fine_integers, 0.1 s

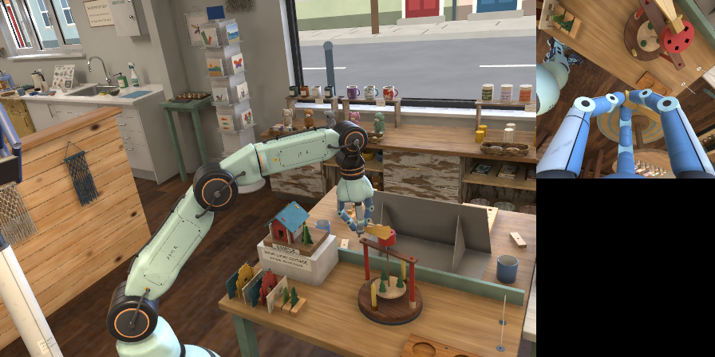R -297 -545 343, -6 2 -100, -93 -36 5, 9, tips 0 -10 146, 12 7 146, -11 7 146. Base. Camera -963 230 987, 72 -55 -42, -65 -75 -14
-29695,-54459,34267,25802,-17610,-880,925,0,-1023,14556,1237,742,14628,-1148,655,14644,0,0,0

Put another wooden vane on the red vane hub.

-29655,-54546,34226,25812,-17621,-877,0,0,-923,14514,468,611,14276,-520,619,14432,-5428,-1768,890
